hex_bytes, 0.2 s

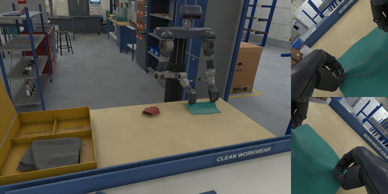R 417 754 1589, 9 98 -18, 47 -20 -86, 2, tips 16 41 122, 21 59 125, 4 59 124, -13 55 122, -28 57 109. L 589 754 1639, 2 98 -20, -8 20 98, 0, tips 17 -44 122, 20 -60 125, 4 -58 124, -12 -55 122, -28 -58 109. Base. Camera 809, 2 41 91, 100 -4 0

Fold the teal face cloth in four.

8057F97A37997F27FEFFF8008008008008008008008008008008008008008008008008127A185D7D67F8FFF800800800800800800800800800800800800800800800800800800
